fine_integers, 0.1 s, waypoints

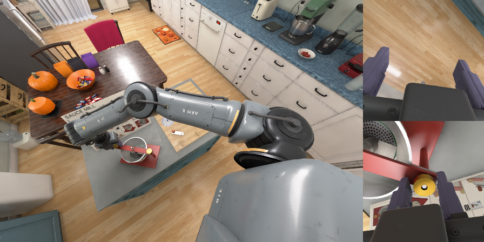R 608 -56 1058, 0 0 -100, 66 75 -1, 38. L 385 370 1330, 0 0 -100, 0 -100 0, 94. Base. Head -63 63. Camera 189 -56 1740, 21 -40 -89, -89 -45 0
60800,-5627,105847,-11042,-29381,79,3812,38537,37022,133041,-31416,-12,5,9400,0,0,0,-11009,11008

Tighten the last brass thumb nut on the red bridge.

60828,-5562,105870,-1781,-31353,49,3811,38547,37018,133104,-31413,-10,-1,9400,18,-37,9,-10853,10988
